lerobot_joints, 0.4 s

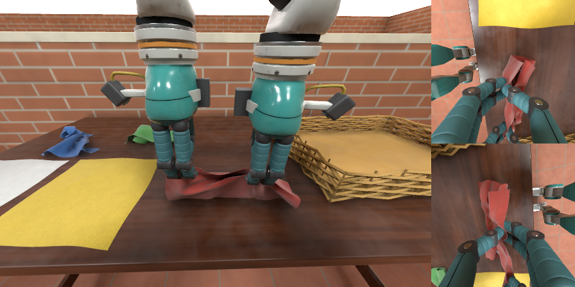R joints 89 46 -80 117 80 -81 -85, 384 -68 104, 9 0 -100, -99 8 -9, 0, tips 0 -7 147, 12 4 148, -12 5 148. L joints 93 43 -81 112 -92 80 84, 380 48 115, 1 0 -100, 100 -7 1, 0, tips 0 5 145, 12 -2 147, -12 -1 147. Torso joints 479. Base. Head 0 29. Camera 199 0 260, 88 0 -48, 0 -100 0
{"right_j1.pos": 89.4, "right_j2.pos": 46.4, "right_j3.pos": -80.0, "right_j4.pos": 117.2, "right_j5.pos": 79.9, "right_j6.pos": -81.4, "right_j7.pos": -85.1, "right_grip.pos": 0, "right_thumb_x.pos": 0.0, "right_thumb_y.pos": -6.5, "right_thumb_z.pos": 146.6, "right_index_x.pos": 11.5, "right_index_y.pos": 3.9, "right_index_z.pos": 147.8, "right_middle_x.pos": -11.5, "right_middle_y.pos": 5.2, "right_middle_z.pos": 147.8, "left_j1.pos": 93.1, "left_j2.pos": 43.5, "left_j3.pos": -81.2, "left_j4.pos": 112.1, "left_j5.pos": -92.1, "left_j6.pos": 80.4, "left_j7.pos": 84.1, "left_grip.pos": 0, "left_thumb_x.pos": 0.0, "left_thumb_y.pos": 5.0, "left_thumb_z.pos": 145.4, "left_index_x.pos": 11.5, "left_index_y.pos": -2.3, "left_index_z.pos": 147.2, "left_middle_x.pos": -11.5, "left_middle_y.pos": -0.7, "left_middle_z.pos": 146.5, "t1.pos": 479.0, "forward.pos": 0.0, "left.pos": 0.0, "turn_left.pos": 0.0, "pan.pos": 0.0, "tilt.pos": 28.7}

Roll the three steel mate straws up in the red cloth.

{"right_j1.pos": 89.2, "right_j2.pos": 46.2, "right_j3.pos": -79.5, "right_j4.pos": 114.0, "right_j5.pos": 82.3, "right_j6.pos": -81.4, "right_j7.pos": -88.5, "right_grip.pos": 0, "right_thumb_x.pos": 0.0, "right_thumb_y.pos": 9.7, "right_thumb_z.pos": 138.3, "right_index_x.pos": 11.5, "right_index_y.pos": -10.0, "right_index_z.pos": 141.3, "right_middle_x.pos": -11.5, "right_middle_y.pos": -8.5, "right_middle_z.pos": 141.0, "left_j1.pos": 93.1, "left_j2.pos": 42.9, "left_j3.pos": -81.0, "left_j4.pos": 109.4, "left_j5.pos": -91.0, "left_j6.pos": 80.7, "left_j7.pos": 81.8, "left_grip.pos": 0, "left_thumb_x.pos": 0.0, "left_thumb_y.pos": -8.3, "left_thumb_z.pos": 138.6, "left_index_x.pos": 11.5, "left_index_y.pos": 8.8, "left_index_z.pos": 141.9, "left_middle_x.pos": -11.5, "left_middle_y.pos": 9.0, "left_middle_z.pos": 141.5, "t1.pos": 479.0, "forward.pos": 0.0, "left.pos": 0.0, "turn_left.pos": 0.0, "pan.pos": 0.1, "tilt.pos": 28.7}
